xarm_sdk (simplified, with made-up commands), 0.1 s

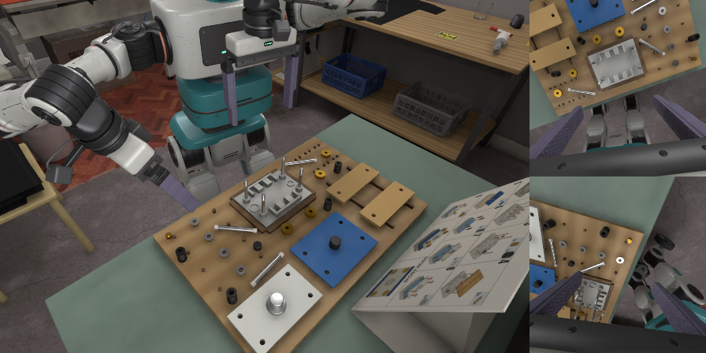R 425 -304 172, -9 38 -92, -94 -32 -5, 128. L 368 -62 243, 0 0 -100, 0 -100 0, 128. Base. Camera 890 -369 619, -62 38 -69, 51 86 1
right.set_servo_cartesian([425.0, -303.9, 172.1, -177.1, 22.8, -69.9])
right.set_gripper_position(850)
left.set_servo_cartesian([368.0, -61.9, 242.8, -180.0, 0.0, 0.1])
left.set_gripper_position(850)
base.move(0.0, 0.0, 0.0)

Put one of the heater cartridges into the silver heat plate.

right.set_servo_cartesian([447.2, -286.4, 176.5, -179.7, 17.7, -74.4])
left.set_servo_cartesian([367.8, -61.9, 243.0, -180.0, 0.0, 0.0])
